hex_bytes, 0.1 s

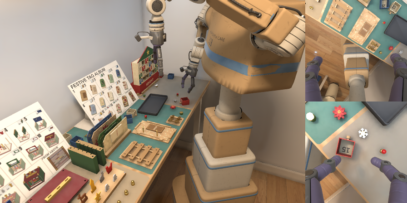R 187 585 1187, -26 96 -7, -38 -4 92, 57, tips 0 -37 146, 0 36 146. L 8 298 828, 0 100 0, -14 0 99, 126, tips 0 75 146, 0 -74 147. Base. Camera 679, -2 49 87, 100 5 0

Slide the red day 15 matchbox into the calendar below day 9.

7D977D81D7DA84C8EA8C4800800800800800800800800800800800800000800800800800800800800800800
